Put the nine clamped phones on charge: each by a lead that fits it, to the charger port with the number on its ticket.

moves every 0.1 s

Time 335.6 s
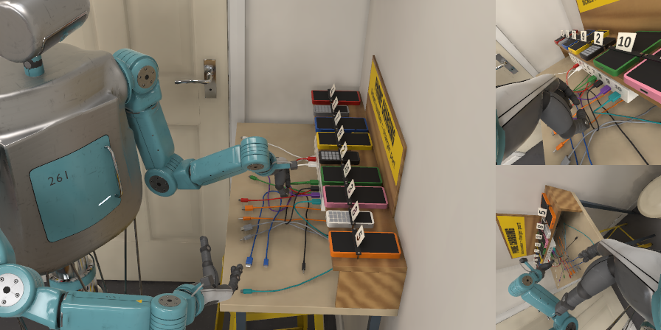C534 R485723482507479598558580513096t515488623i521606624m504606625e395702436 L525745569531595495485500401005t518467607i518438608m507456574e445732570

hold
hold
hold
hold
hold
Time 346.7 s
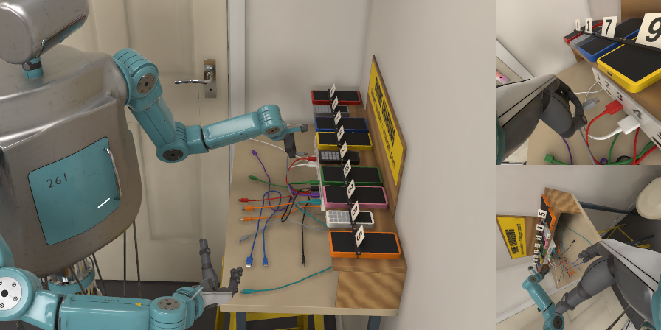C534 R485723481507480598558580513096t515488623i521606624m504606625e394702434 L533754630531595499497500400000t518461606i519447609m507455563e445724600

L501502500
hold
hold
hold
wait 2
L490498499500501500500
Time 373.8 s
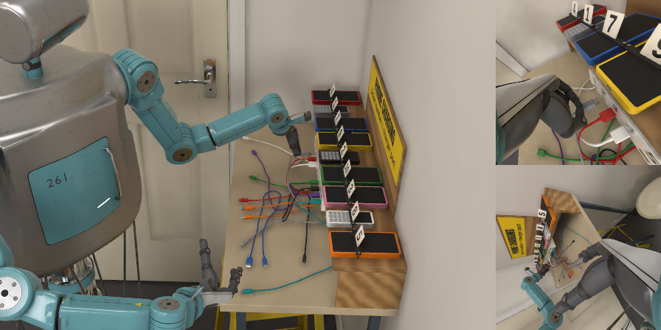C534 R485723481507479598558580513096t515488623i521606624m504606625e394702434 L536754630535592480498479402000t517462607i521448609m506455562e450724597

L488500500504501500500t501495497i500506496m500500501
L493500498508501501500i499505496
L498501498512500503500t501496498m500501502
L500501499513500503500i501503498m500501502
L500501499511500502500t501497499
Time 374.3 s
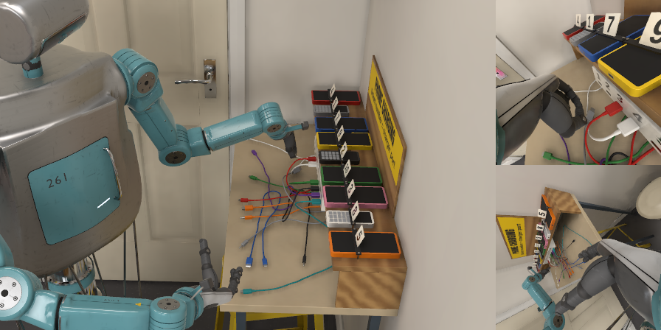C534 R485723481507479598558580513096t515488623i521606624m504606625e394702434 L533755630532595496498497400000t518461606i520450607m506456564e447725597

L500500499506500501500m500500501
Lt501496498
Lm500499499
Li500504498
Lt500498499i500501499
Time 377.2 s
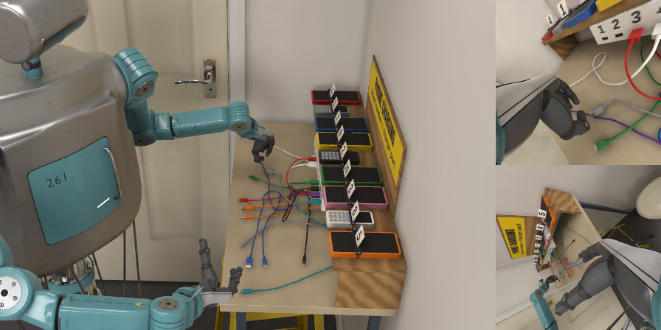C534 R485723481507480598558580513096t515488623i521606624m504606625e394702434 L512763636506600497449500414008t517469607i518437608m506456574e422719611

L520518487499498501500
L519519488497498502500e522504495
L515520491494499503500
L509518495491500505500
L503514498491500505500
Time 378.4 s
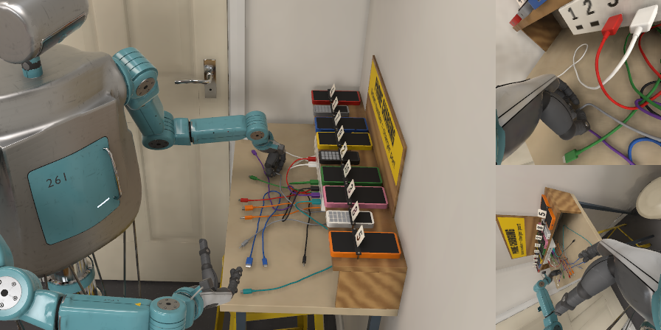C534 R485723481507479598558580513096t515488623i521606624m504606625e394702435 L519774631499599483451485414007t517469607i518438607m506456574e435720609

Li500504501
Lt500497500i500505500
Li500505500
hold
Lt500498500i500505500
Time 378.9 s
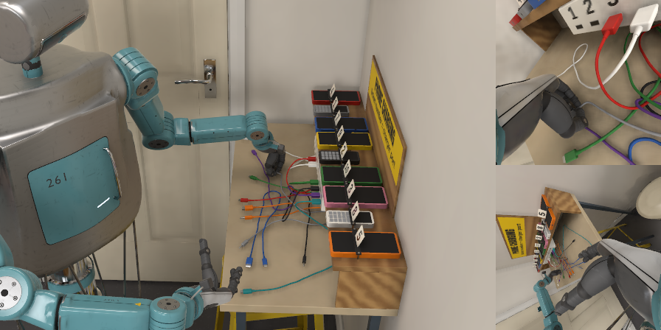C534 R485723481507479598558580513096t515488623i521606624m504606625e394702435 L519774631499599483451485414000t517464607i519445608m506456574e435720609

Lt500502499i500501500
Lt501498498i501503498m500500499
Lt501494496i501506496m500500497
Lt501491496i501508496
Li501507497m500500497
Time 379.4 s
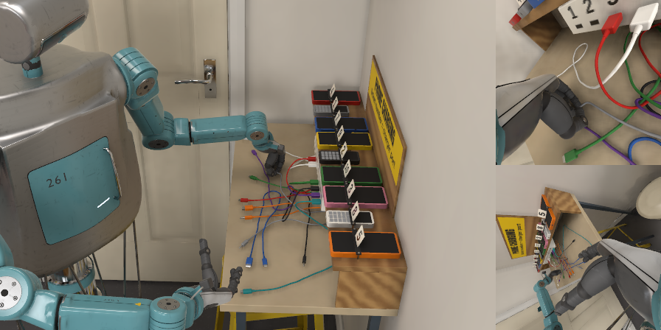C534 R485723481507479598558580513096t515488623i521606624m504606625e394702435 L519774631499599483451485414000t518463605i519448607m507456572e435720609

Lm500500497
Lm500500497
Lm500500497
Lm500500497
hold
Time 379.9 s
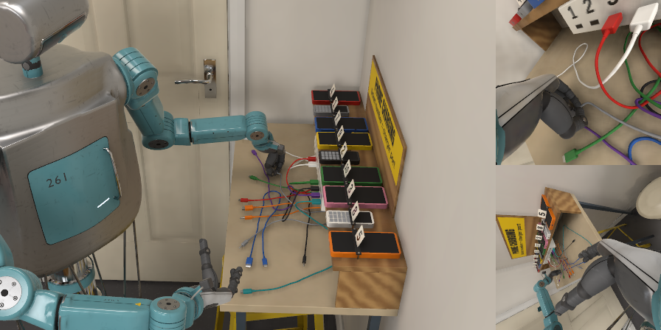C534 R485723481507479598558580513096t515488623i521606624m504606625e394702435 L519774631499599483451485414000t518463606i519448607m507456568e435720609

L499500500500501500500m500500497
L496494500500507500500
L493488501500514501500m500500497
L491487502500521501500
L492491502499525501500
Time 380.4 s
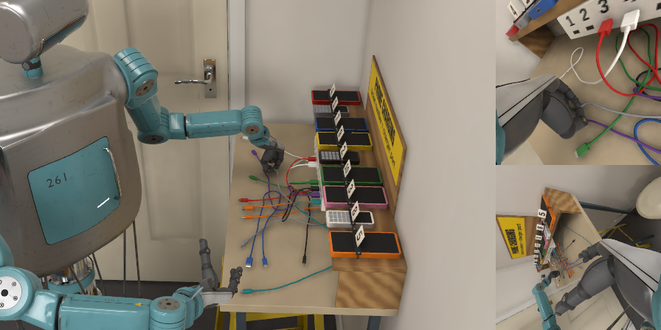C534 R485723481507479598558580513096t515488623i521606624m504606625e394702435 L516771632495599484436484425000t518463606i519448607m507456564e430717613

L493495502499527502500
L495497502499528503500
L494499502499529503500
L494499502499529502500
L494499502499528503500
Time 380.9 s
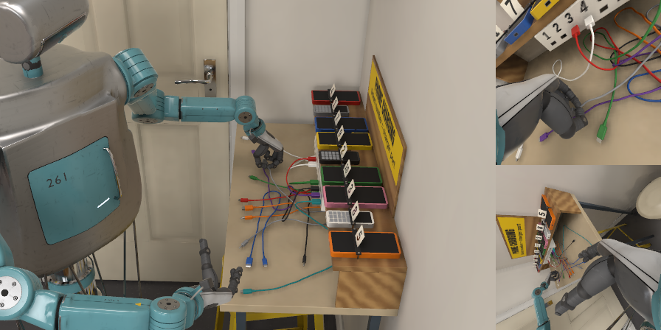C534 R485723481507479598558580513096t515488623i521606624m504606625e394702435 L512769633483598489408480466000t518463606i519448607m507456563e427708624

L494499502499528503500
L494499502499528503500
L494499502499528502500
L494500502499529502500
L494500501500529503500
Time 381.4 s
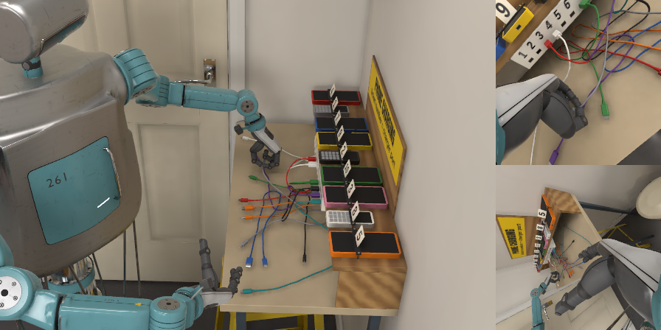C534 R485723481507479598558580513096t515488623i521606624m504606625e394702435 L509769634475597499405475517000t518463606i519448607m507456563e430700630

L496499501500529503500
L498500502501528503500
L501501503502528504500
L505502503504528504500
L508502502504528504500
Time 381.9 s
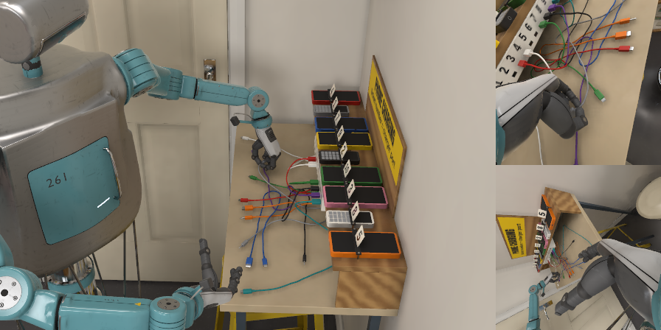C534 R485723481507480598558580513096t515488623i521606624m504606625e394702435 L509769636472595516427468561000t518463606i519448607m507456563e440695632

L508503502504528504500
L508503503504528504500
L509504504504525504500
L512508504503517502500
L513511504502508501500
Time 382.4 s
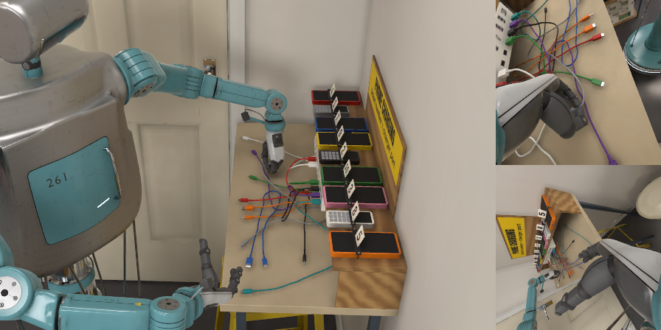C534 R485723481507480598558580513096t515488623i521606624m504606625e394702435 L514771638477591533463460584000t518462606i519448607m507456563e454693630

L509507503501503500500
L504502502
hold
hold
Lm500499499
Lt500496498i500502498m500500502
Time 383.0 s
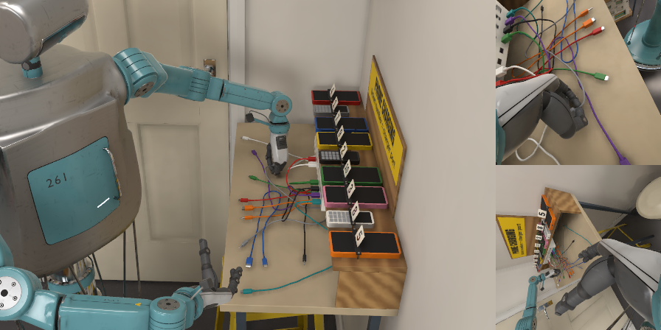C534 R485723481507479598558580513096t515488623i521606624m504606625e394702435 L516773639478591535465460585000t518463606i519448607m507455563e458693628

Lt500503500i499494500m500500504
Lt500508502i499488501m499500507
Lt500508501i498487501m499501505
Lt500507501i498486502m500500503
Lt500503500i498487503m500500502
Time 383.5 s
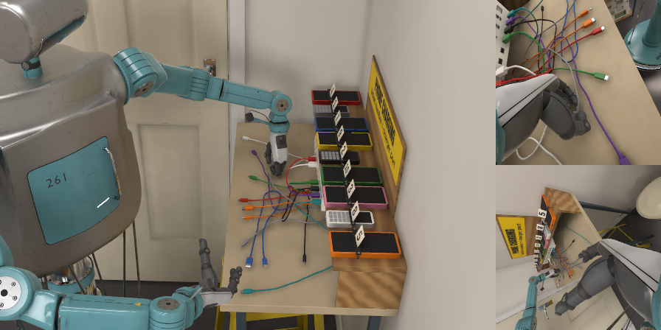C534 R484723481507479598558580513096t515488623i521606624m504606625e394702435 L516772639479591534465460585008t518471607i518440605m506456570e458693628

Lt500500499i498488503m500500502
Lm500500502
Li498490504m500500502
Lm500500502
L499500499497499499500i498491504m500500502
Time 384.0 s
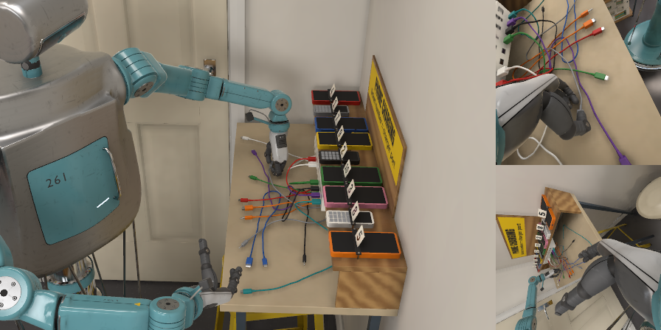C534 R484723481507479598558580513096t515488623i521606624m504606625e394702435 L516772639479592534465461585010t518470606i518435607m506456573e458693628

L499496499492499497500i498491504m500500502
L499490500487500495500
L500484501484500494500i501503499
L499483501483500494500i501507498
L500484500484500494500i501507498
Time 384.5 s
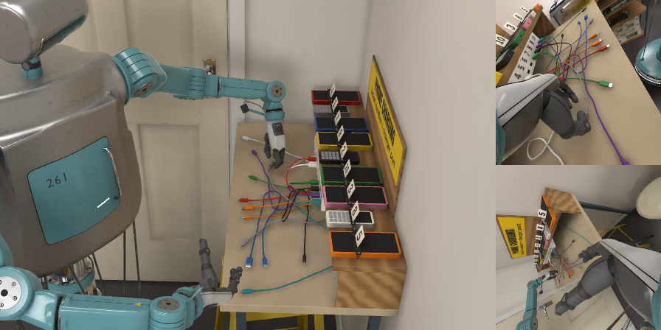C534 R485723481507479598558580513096t515488623i521606624m504606625e394702434 L516766638489599508462488592011t518471606i517432609m506456574e456694629

L500488500487500495500
L500492500491500496500
L500495500
hold
hold
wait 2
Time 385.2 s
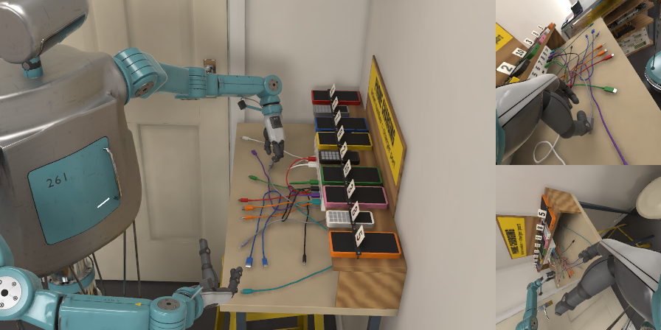C534 R485723481507480598558580513096t515488623i521606624m504606625e394702435 L517762638494600498462500592010t518471606i517435608m506456574e457694628

hold
L500501501
hold
hold
L500500500
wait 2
L500498500499492500500
L500496500498484501500t500501500i501503499m500500499
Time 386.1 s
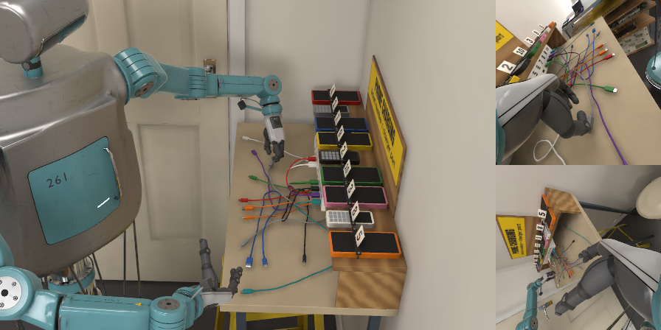C534 R485723481507479598558580513096t515488623i521606624m504606625e394702435 L517762638494600497458500591010t518471606i517435608m506456574e455694629

L499494500497477501500i501502500m499500500
L499492499496472500500i500502499m499500500
L499491499496469500500t500497499i500504498m500500498
L499491500495467501500t500500501i500501499m501500500e461505504
L499491500495466501500t500497499i500503499m501500499
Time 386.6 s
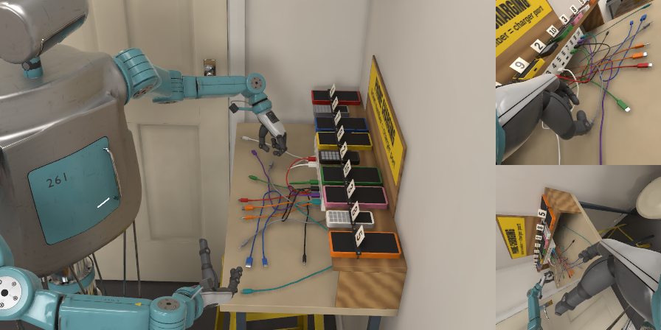C534 R485723481507479598558580513096t515488623i521606624m504606625e394702434 L517759637496599489423504563008t518470606i518438607m506456573e438698631

L499491499495466500500t500499501i500498501m500500502
L499490499496466500500
L499490499496466501500
L499491498495466501500
L499492498495466501500
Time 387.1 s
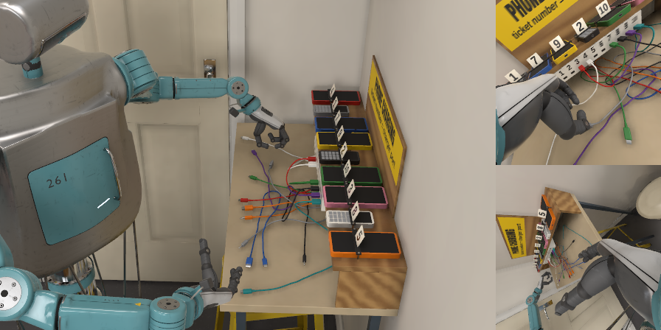C534 R485723481507479598558580513096t515488623i521606624m504606625e394702434 L516753637505598481400505499007t518469607i518437608m506457575e421698631

L498491498495466501500e482511489
L499491498495465501500
L499491498496465500500
L499492499497465500500
L499495499497465499500
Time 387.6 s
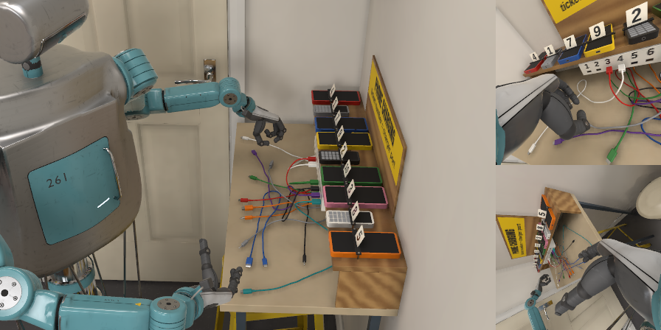C534 R485723481507479598558580513096t515488623i521606624m504606625e394702434 L516748636517596480420502440007t518469607i518437608m506457575e416708622

L498500498498466498500
L497505498499466497500
L497508498500466497500
L498509497501466497500
L498510496501466497500
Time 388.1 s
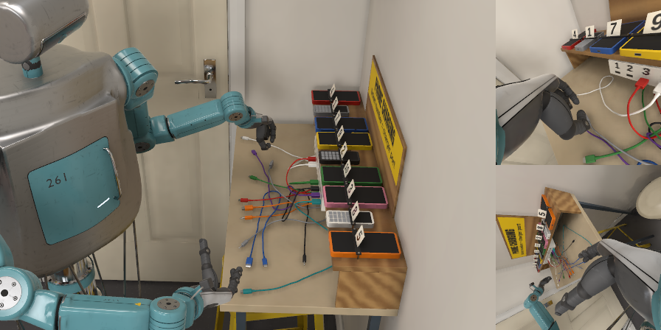C534 R485723481507480598558580513096t515488623i521606624m504606625e394702434 L515750635532595494470504405007t518469607i518437608m506457575e422723604

L498510496501465496500e523518465
L498510496501465496500
L498510497502466497500
L499510497501466497500
L499510496501466497500e534504474
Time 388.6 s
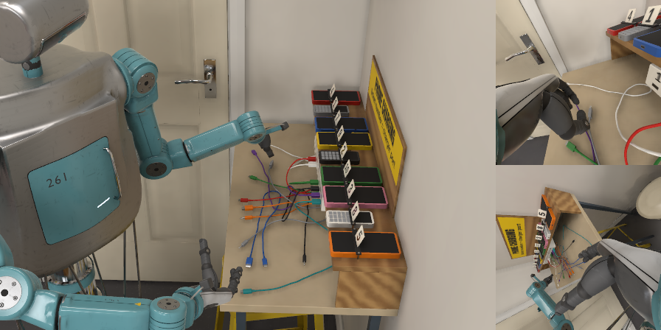C534 R485723481507480598558580513096t515488623i521606624m504606625e394702435 L514754635536592515527505404007t518469607i518437608m506457575e436730586

L499510496501466497500e535500478
L499510497501466497500e537497480
L500509497501467496500e537494482
L500508498501469497500e536492482
L500506498501473497500e535489479
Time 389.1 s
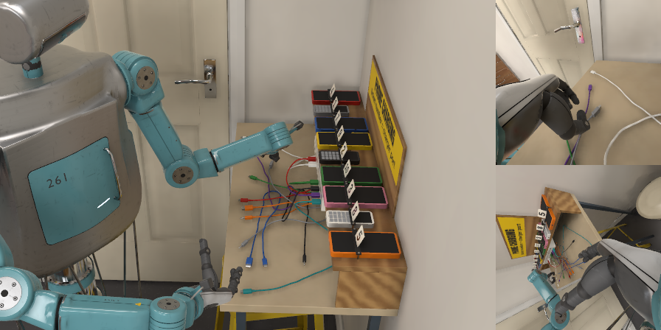C534 R485723481507479598558580513096t515488623i521606624m504606625e394702434 L513759634525589538581502442007t518469607i518437608m506457575e455728576

L500505498500479498500e529489480
L500504498500486498500e521491484
L500502500500493499500e511495492
L500501500
hold
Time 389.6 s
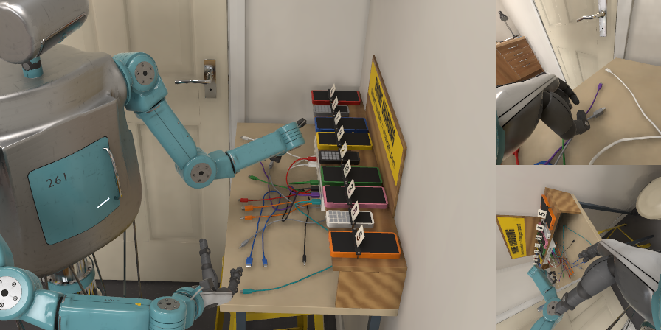C534 R485723481507480598558580513096t515488623i521606624m504606625e394702434 L513761633518588543592500462007t518469607i518437608m506457575e464725569

hold
hold
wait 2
L501506504
L503512507
L504517511
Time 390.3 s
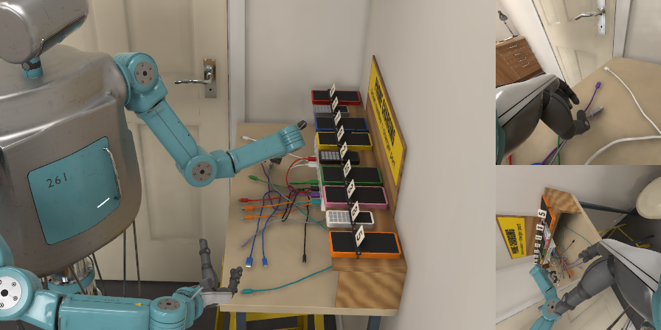C534 R485723481507479598558580513096t515488623i521606624m504606625e394702435 L514764635518588543592500462007t518469607i518437608m506457575e465724571

L504519512500500501500
L504520509501500505500
L503519506503500509500
L502516502504500509500
L501511501504500508500
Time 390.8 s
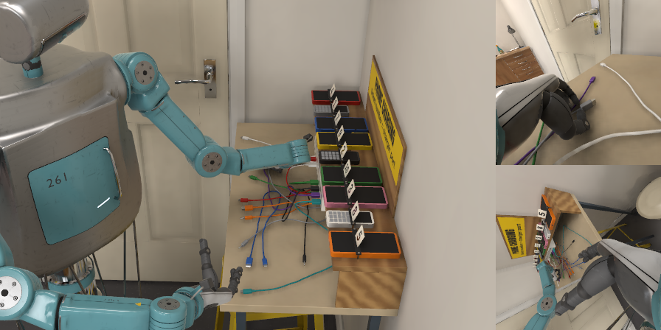C534 R485723481507480598558580513096t515488623i521606624m504606625e394702434 L515774639507588547592513462007t518469606i518437608m506457575e471720576

L500505500
hold
L499503500t499501501
Lt499502501
hold
Lt499496501i500505500
hold
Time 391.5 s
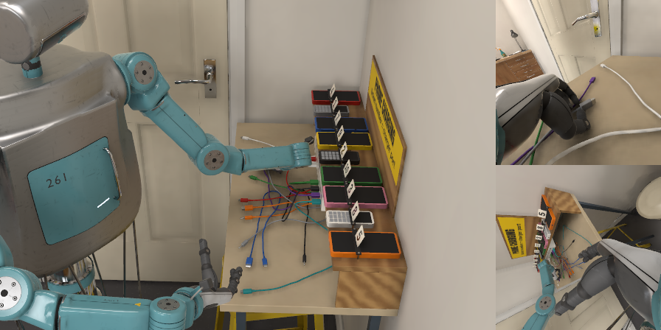C534 R485723481507479598558580513096t515488623i521606624m504606625e394702435 L515774639505588548591515462005t519467606i518439608m506457575e472719577

L499503500500500501500i500505500
Lt499498500i501505500
Li501505500
Lt499498500i501505500
Lt499502500i500501500
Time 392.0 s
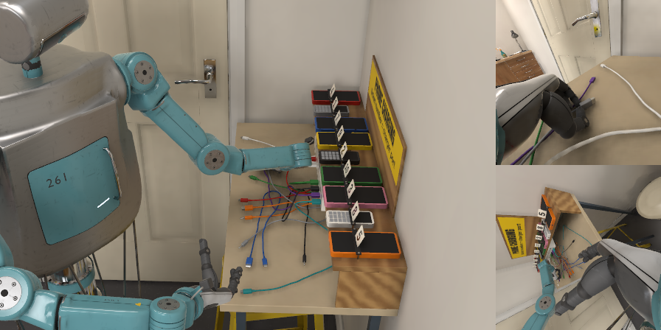C534 R485723481507479598558580513096t515488623i521606624m504606625e394702435 L515774639505587548591515463000t519465606i519444608m506457575e472719577

Lt499499499i500502498m500500499
Lt500496497i501505496m500500497
Lt500494497i501506496
Lm500500497
Lt500493497i501507497m500500497
